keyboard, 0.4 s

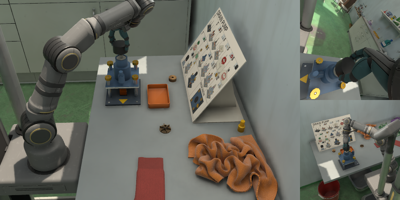R -119 594 1051, 0 100 0, -79 0 62, 52, tips 13 7 105, 18 71 105, 4 71 105. Base. Camera 809, -1 63 77, 100 1 0

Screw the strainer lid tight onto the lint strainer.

> d1 f6 x15
